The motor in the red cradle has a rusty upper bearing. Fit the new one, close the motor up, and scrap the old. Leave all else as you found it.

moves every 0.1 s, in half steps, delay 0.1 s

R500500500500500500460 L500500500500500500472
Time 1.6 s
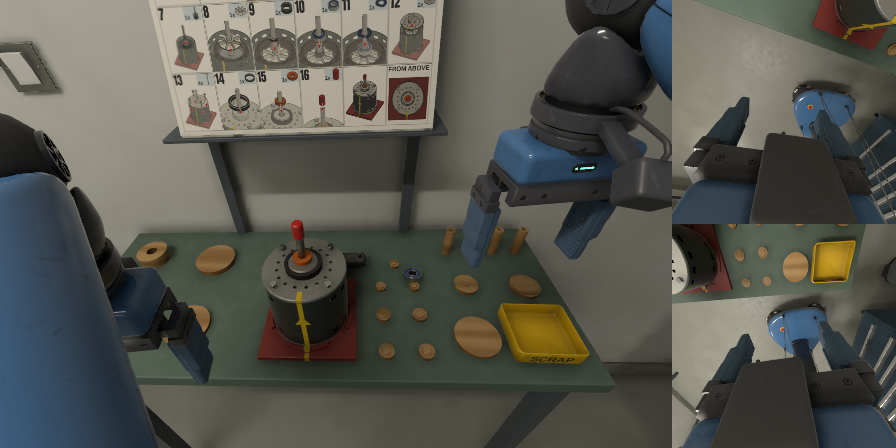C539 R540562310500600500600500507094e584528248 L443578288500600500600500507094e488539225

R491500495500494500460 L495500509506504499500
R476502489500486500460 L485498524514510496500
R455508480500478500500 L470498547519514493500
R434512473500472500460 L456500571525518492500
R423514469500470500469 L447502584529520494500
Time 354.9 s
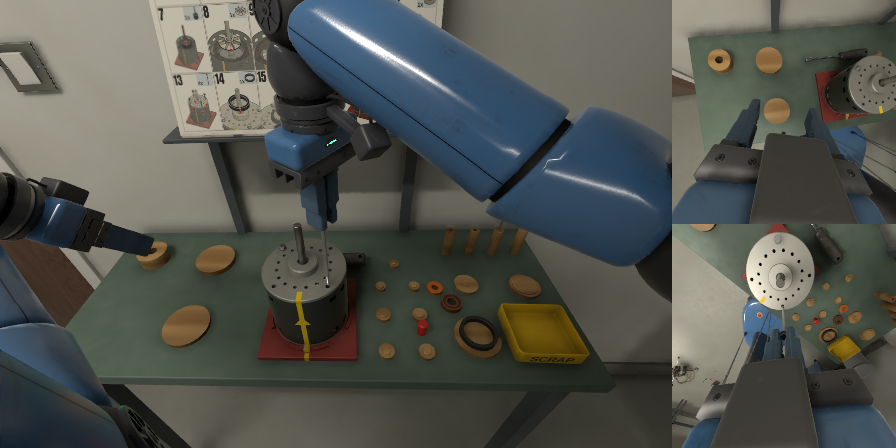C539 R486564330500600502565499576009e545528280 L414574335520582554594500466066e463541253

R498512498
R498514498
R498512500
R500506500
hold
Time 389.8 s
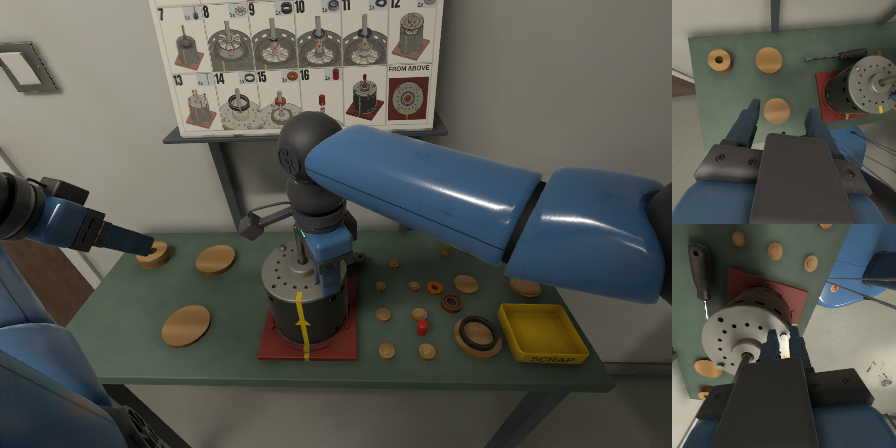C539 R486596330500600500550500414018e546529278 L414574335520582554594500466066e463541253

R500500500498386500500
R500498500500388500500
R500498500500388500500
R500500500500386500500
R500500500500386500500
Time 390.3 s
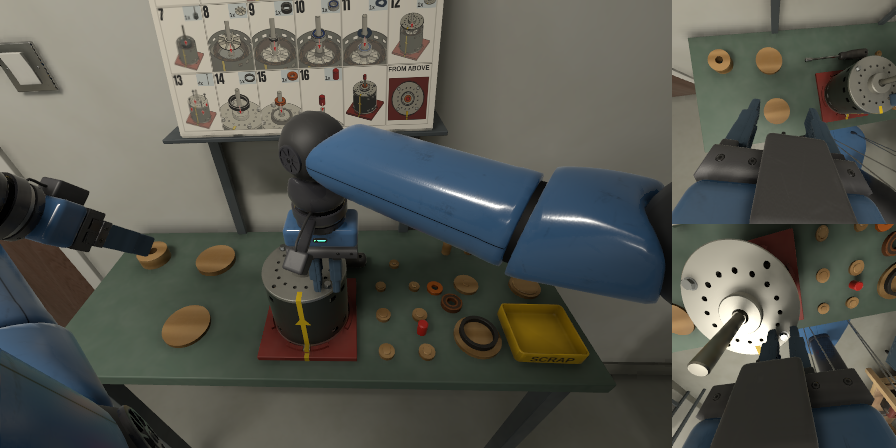C539 R486596330500600500600500494018e546529278 L414574335520582554594500466066e463541253

R500500500500388500500
R500500500500388500500
R500498500500386500500
R500498500500386500500
R502500500500388500500
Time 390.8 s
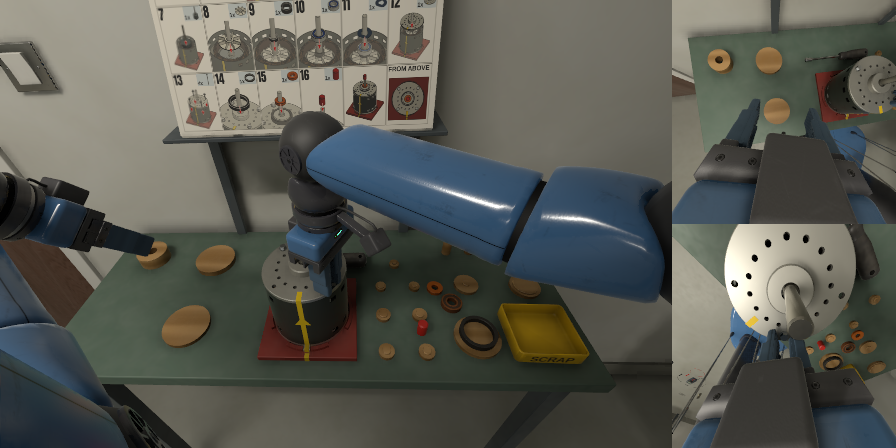C539 R486596330500600500541500591018e546529279 L414574335520582554594500466066e463541253

R502500500500388500500
R500500498500386500500
R500500498500386500500
R500500500500386500500
R500498500500388500500
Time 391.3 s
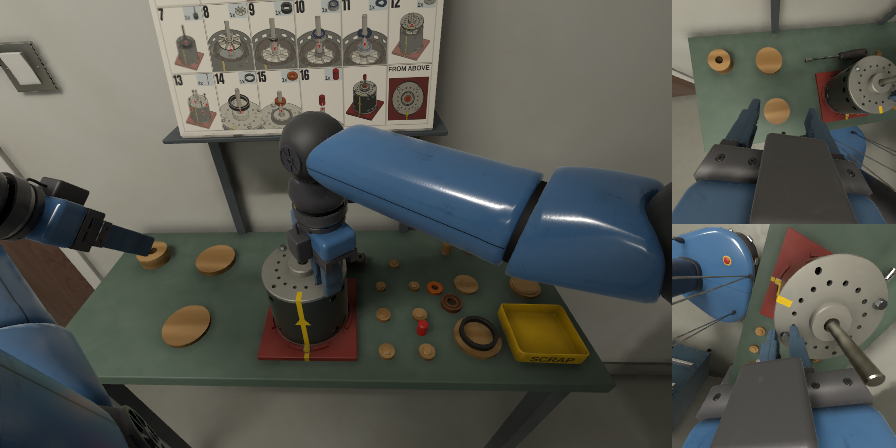C539 R486596330500600500438500579018e547529279 L414574335520582554594500466066e463541253

R500498500500388500500
R500500500500396500482
R500500500500434500500
hold
hold
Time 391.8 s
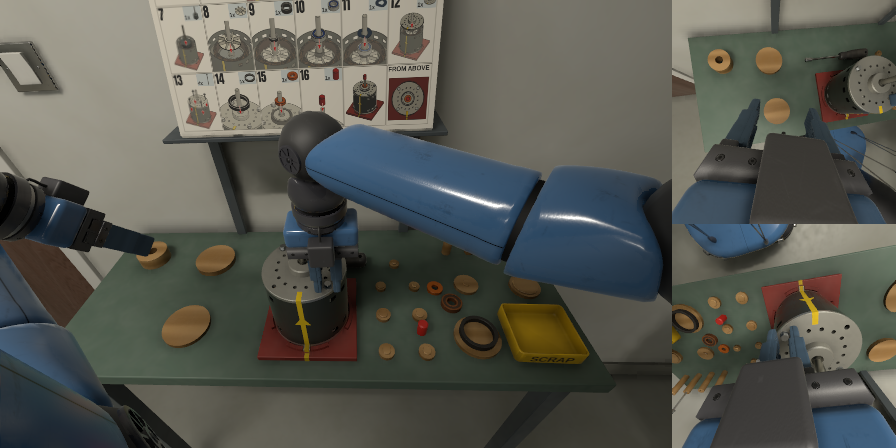C539 R486596330500600500400500498018e546529279 L414574335520582554594500466066e463541253

hold
hold
hold
hold
R502500500500546500500
R502500500500594500500
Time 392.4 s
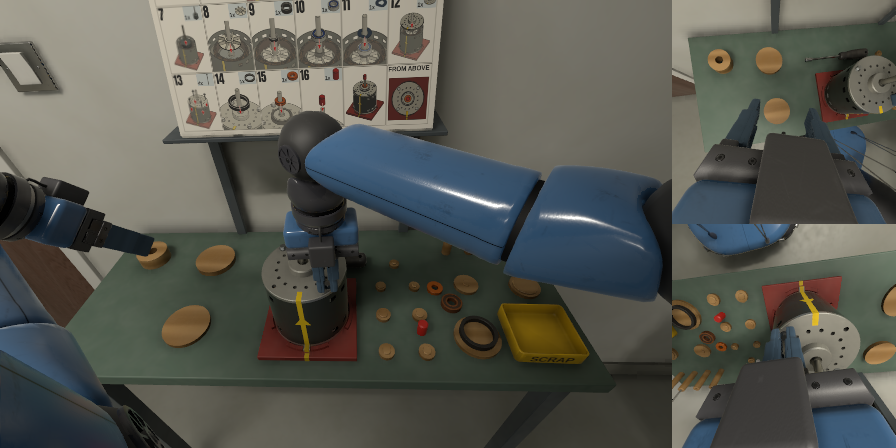C539 R486596330500600500400500502009e546529279 L414574335520582554594500466066e463541253

R502500500500608500500
R502500500502608500500
R502500500502608500500
R502500500500608500500
R502500500500610500500
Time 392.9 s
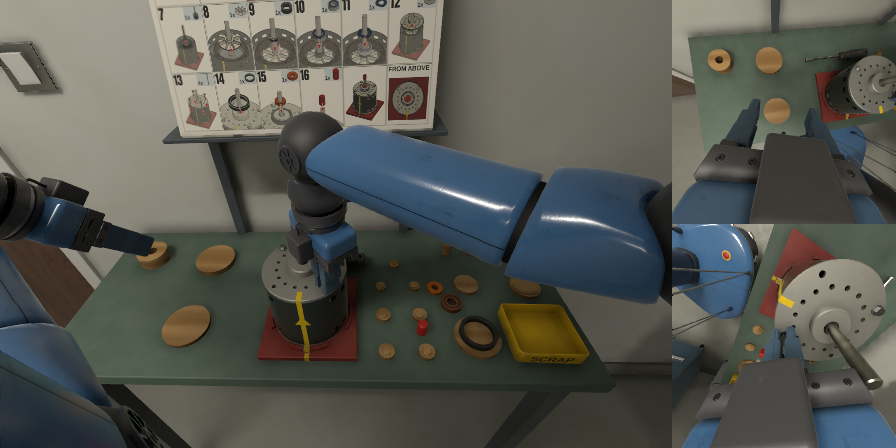C539 R486596330500600500450500587009e547529278 L414574335520582554594500466066e463541253

R502500500500610500500
R502500500500608500500
R502500500500608500500
R502500500500610500500
R502500500500610500500
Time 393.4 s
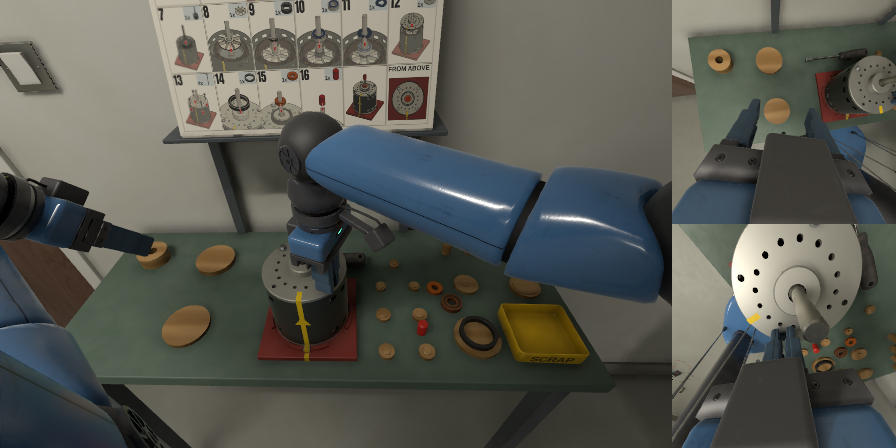C539 R486596330500600500551500586009e546529279 L414574335520582554594500466066e463541253

R502500500500610500500
R502500500500602500500
R502500500500564500500
R500500500500524500500
hold
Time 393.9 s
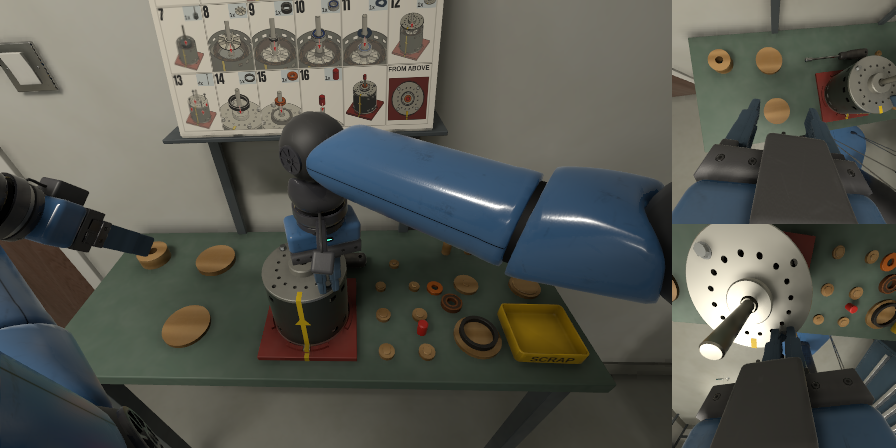C539 R486596330500600500597500524009e547529279 L414574335520582554594500466066e463541253

hold
R500500500500500500514
R500500500500500500513
hold
hold
hold
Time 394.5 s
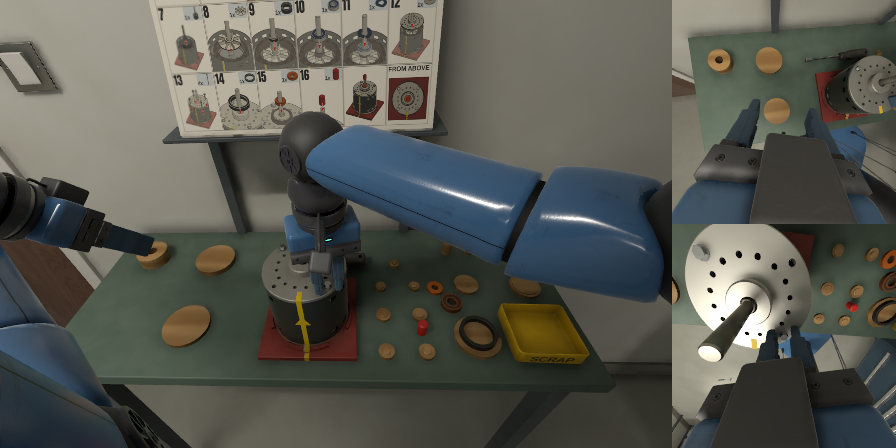C539 R486597330500600500597500523022e546529279 L414574335520582554594500466066e463541253

hold
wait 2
R502478500
R506458501
R523450509500504500500
R545450516500508500500
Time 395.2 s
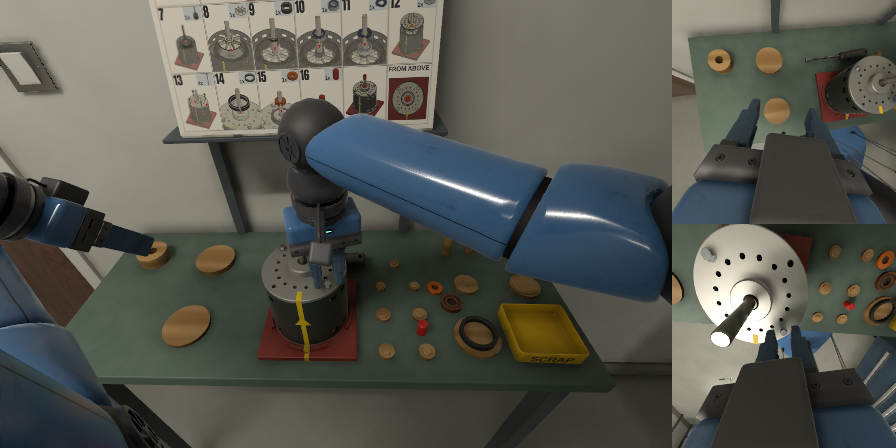C539 R486592330500600500597500523022e547529278 L414574335520582554594500466066e463541253

R570460522500508500500
R590472526500510500500
R599482530500510498500
R600488532500508498500
R598494535500508500500
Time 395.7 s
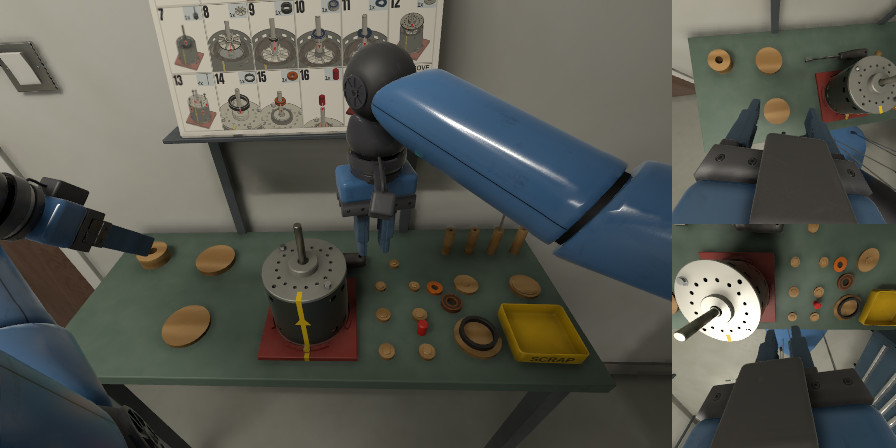C539 R503582335499600500599501515022e558534276 L414574335520582554594500466066e463541253

R598498535500508498500
R596500539500506498500
R595502543500506500500
R594506547500506500500
R592508552500506498500
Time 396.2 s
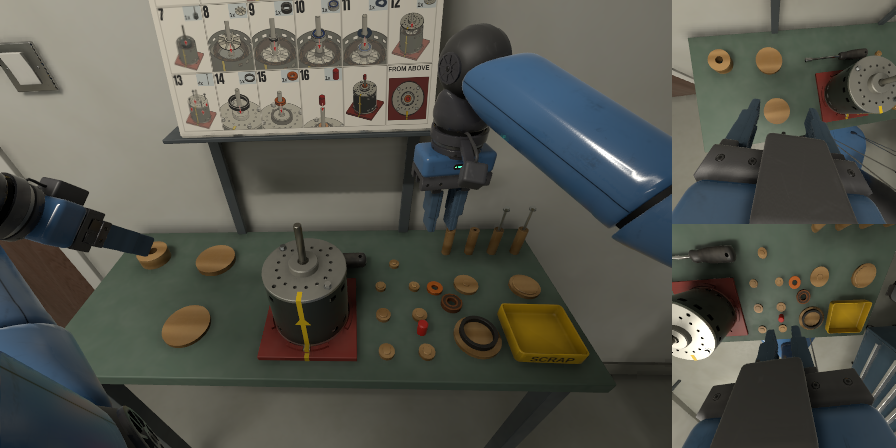C539 R533581347499600500600501508022e569537276 L414574335520582554594500466066e463541253

R588508554502506498500
R585510557502506498500
R583514559500506498500
R582516563500506500500
R578522564502506500500
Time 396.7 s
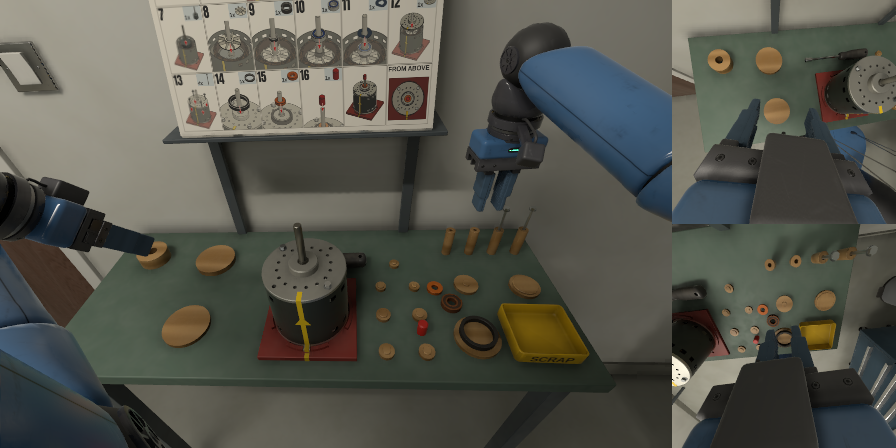C539 R558584362500600500600500502022e575534285 L414574335520582554594500466066e463541253

R574526564
R565534561500504498500
R552540553500506500500
R529538532502504500500
R510534513
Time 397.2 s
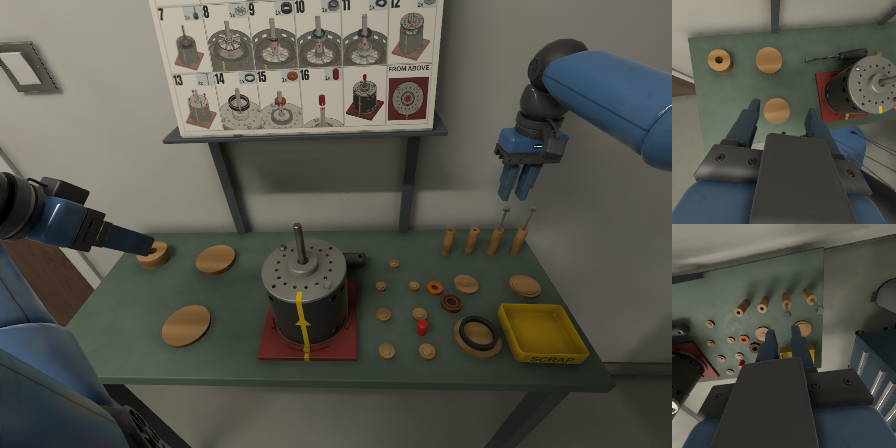C539 R577593379500600499600500497022e581526300 L414574335520582554594500466066e463541253

R500520502
hold
hold
hold
hold
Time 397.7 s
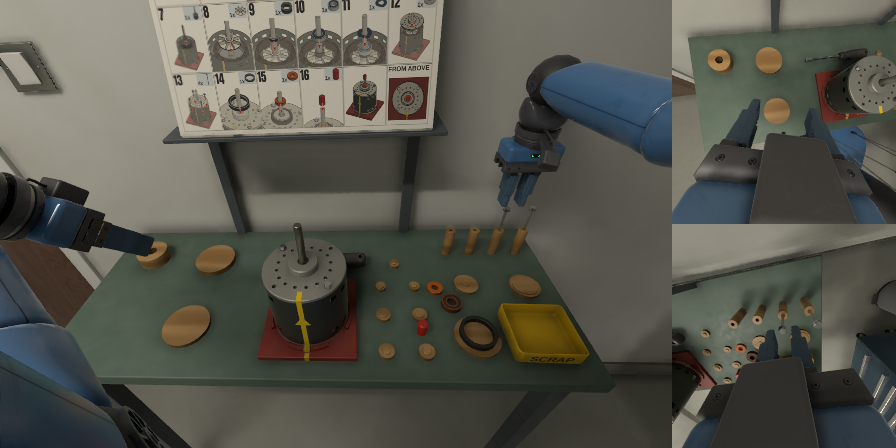C539 R578598381500600500600500497022e581524302 L414574335520582554594500466066e463541253

hold
hold
hold
R500508498
R500516498
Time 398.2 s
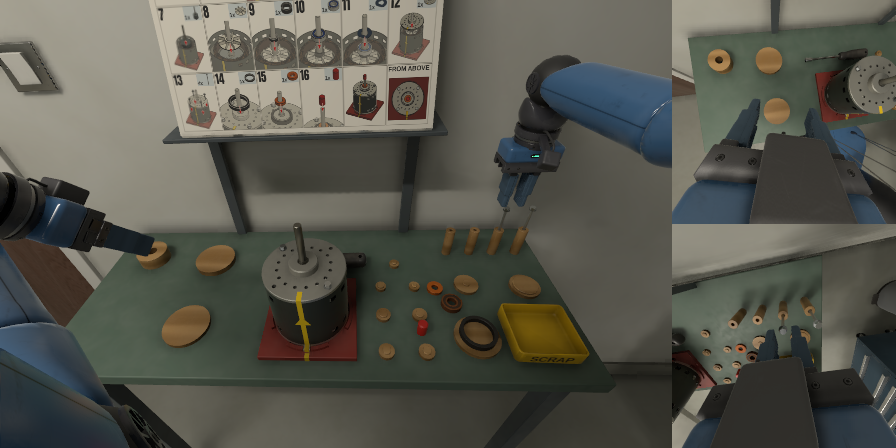C539 R578598381500600500600500497022e581524302 L414574335520582554594500466066e463541253

R500518500
R498514502
R500508500
hold
hold
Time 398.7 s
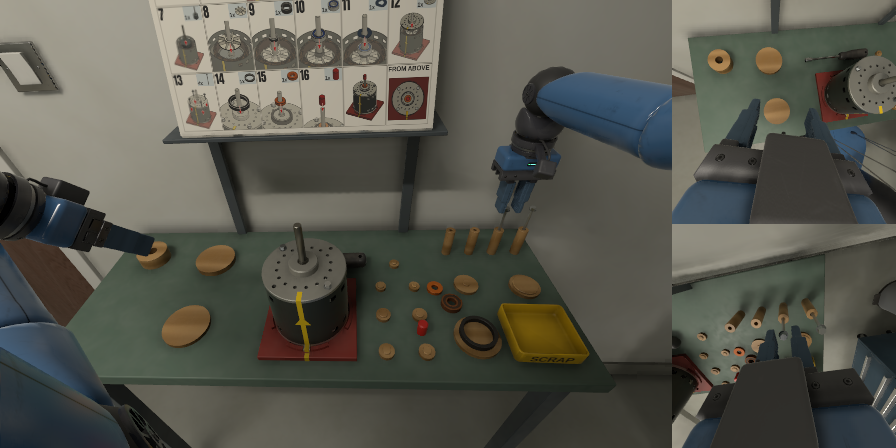C539 R578602381500600500600500497022e581524303 L414574335520582554594500466066e463541253

R500498500500500500478
hold
hold
hold
hold
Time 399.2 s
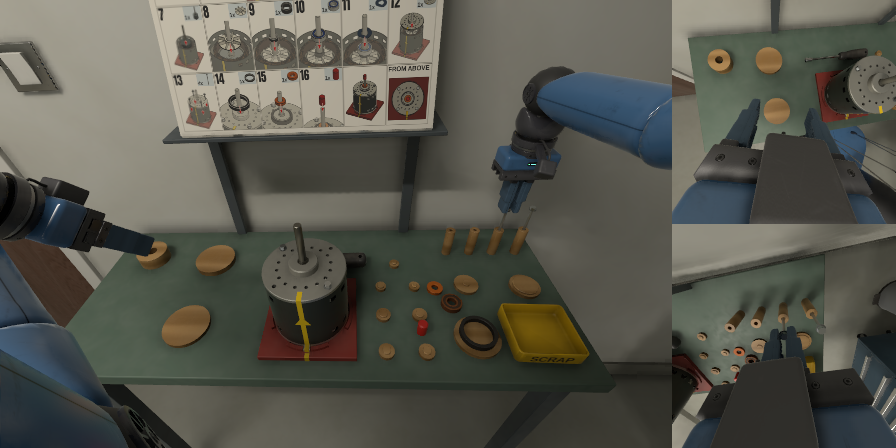C539 R578602381500600500600500497009e581524303 L414574335520582554594500466066e463541253

hold
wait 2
R500478500
R500454500
R500436498
R500428498
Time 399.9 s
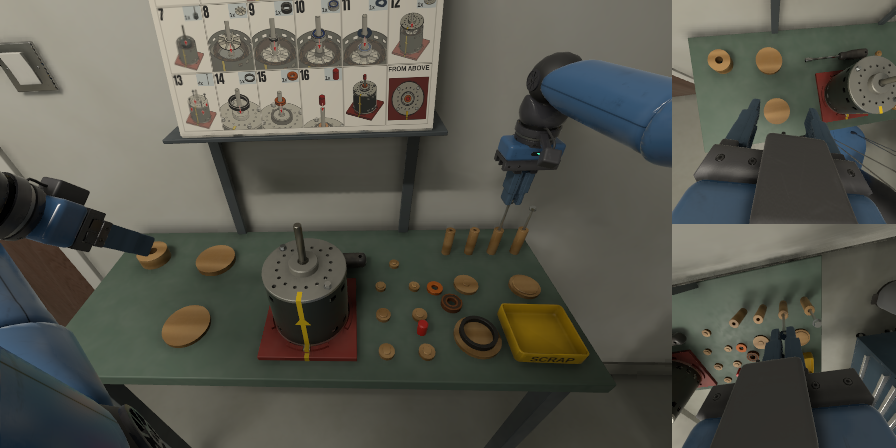C539 R578595381500600500600500497009e581525302 L414574335520582554594500466066e463541253

R500434498
R500448500
R500472500
hold
hold
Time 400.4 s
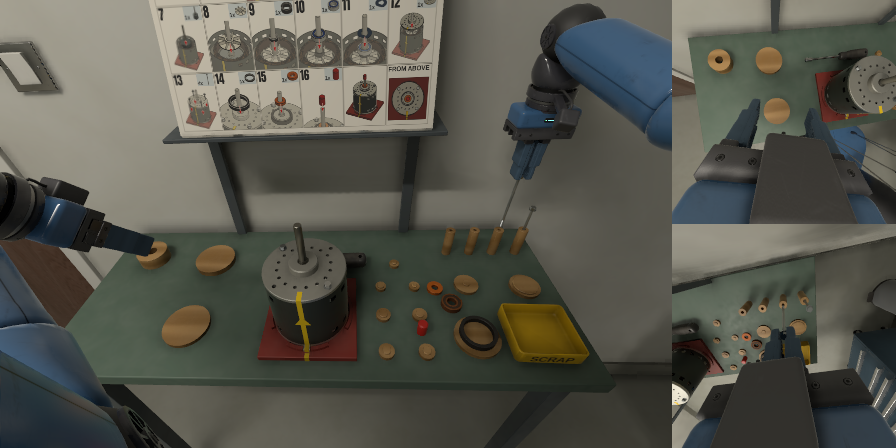C539 R578582381500600500600500497009e581526301 L414574335520582554594500466066e463541253

hold
hold
R483492492504492499500
R461486483508484501500
R439482470508480501500
R424476460506478501500
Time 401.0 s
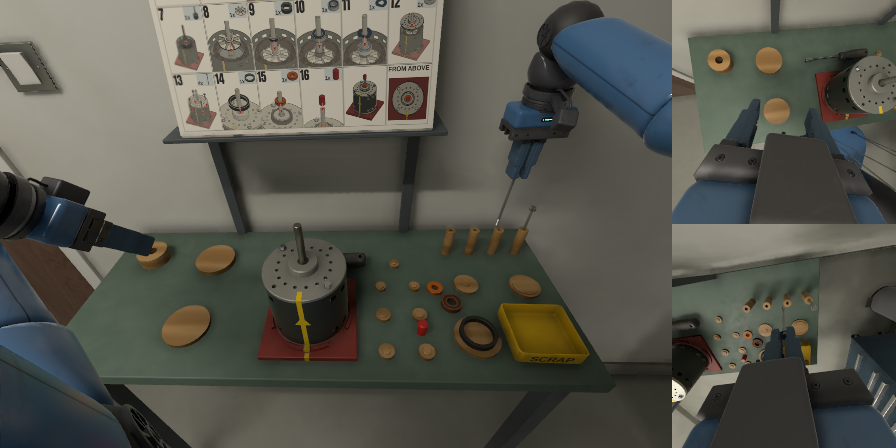C539 R574580379500600503600500503009e579528298 L414574335520582554594500466066e463541253

R417472453504478501500
R416472451504478501500
R418474449502478502500
R418476449502480502500
R418476449502480502500
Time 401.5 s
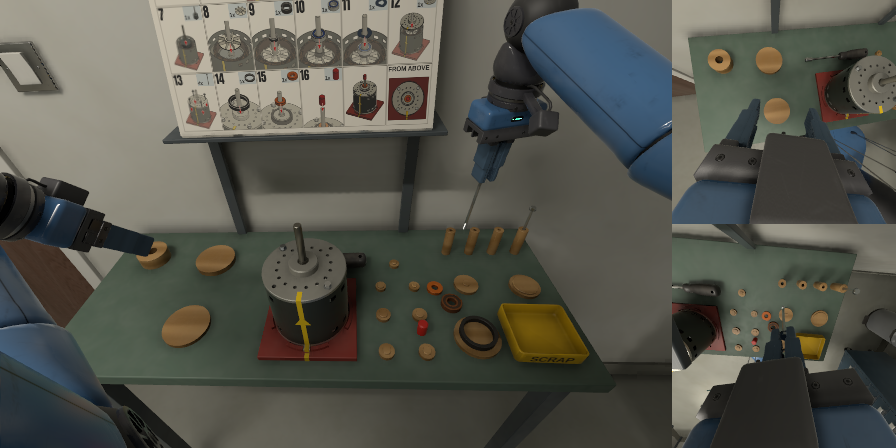C539 R554574368498600508598500522009e573533286 L414574335520582554594500466066e463541253

R418476449502480502500
R416474449502480502500
R416476449502480502500
R416478451500480502500
R415478454500480502500
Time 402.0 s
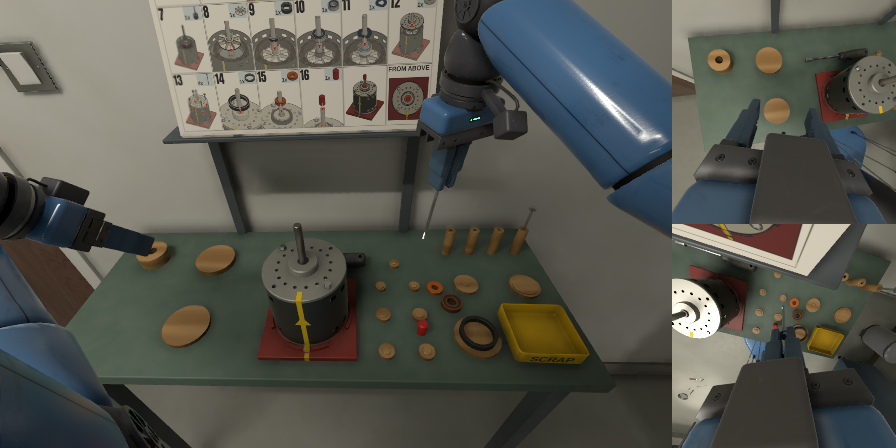C539 R531567354496599510591500540009e566535279 L414574335520582554594500466066e463541253

R413478456502480500500
R411480458502480500500
R410482460500480500500
R408484463500480500500
R406486467500480500500
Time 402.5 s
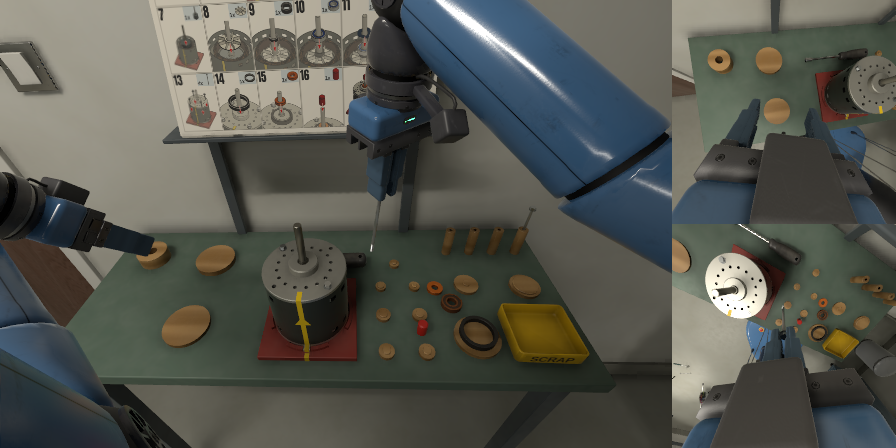C539 R504561340494599511581499559009e556533278 L414574335520582554594500466066e463541253

R405488471498480500500
R406492475496480499500
R406496479495478497500
R409504485495478495500
R418514489493480493500
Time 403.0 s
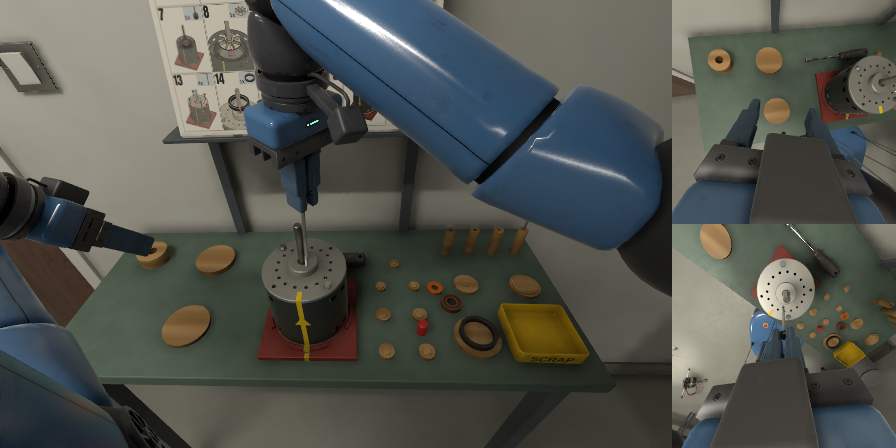C539 R477558332494600507567499574009e541525281 L414574335520582554594500466066e463541253

R447524493493484493500
R473528498493488493500
R492518501
hold
R504500499500500500500
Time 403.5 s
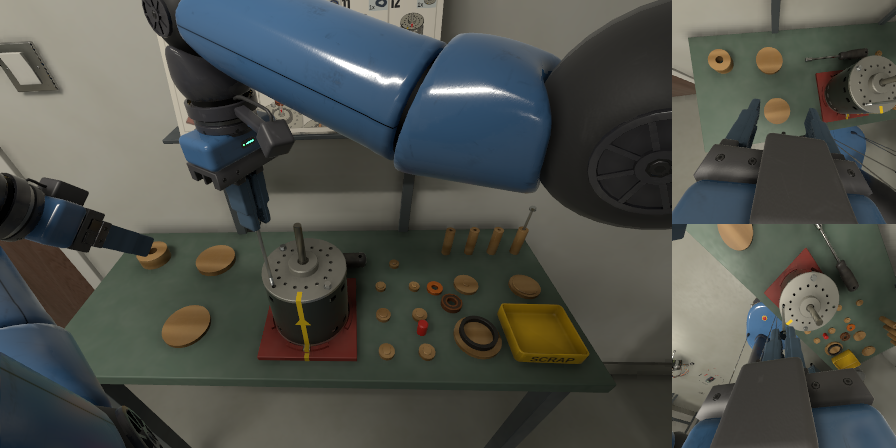C539 R464564331500600500557499582009e529515285 L414574335520582554594500466066e463541253

hold
hold
hold
hold
hold
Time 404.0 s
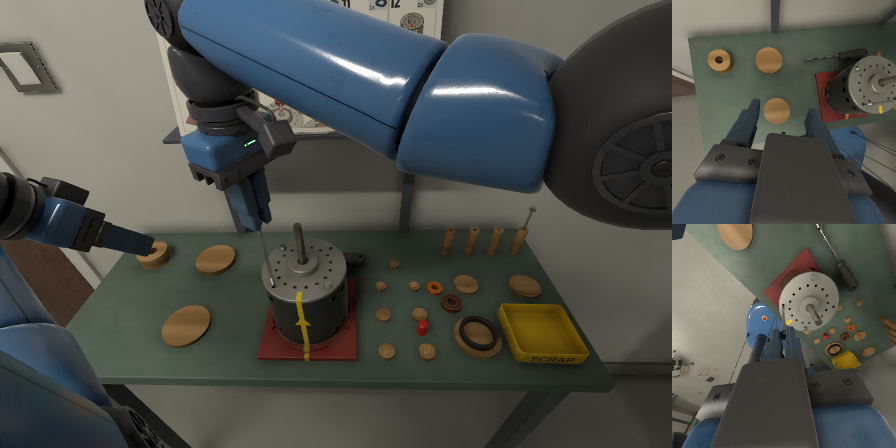C539 R464564330500600500557499582009e529515285 L414574335520582554594500466066e463541253

hold
R500506502
R500512502
R498514502
R498512500
